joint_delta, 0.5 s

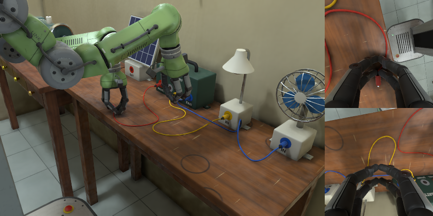R joints 9 -34 56 89 138 122 45, 433 -252 125, 22 -3 -98, 11 99 -1, 0, tips 19 -7 146, 18 6 146, -18 6 146, -18 -7 146. L joints -37 -12 19 93 145 121 160, 335 -29 17, -3 -11 -99, -96 29 0, 0, tips 18 4 148, 18 -7 149, -18 -11 147, -18 7 147. Torso joints 751. Base. Camera -147 -829 522, 59 66 -47, 76 -66 2

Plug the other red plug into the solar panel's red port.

R500500500500500500500501t500502499i500497498m500497499r500504498 L501493517513482534481500t500486493i500521490m500514494r500485493 B500500500
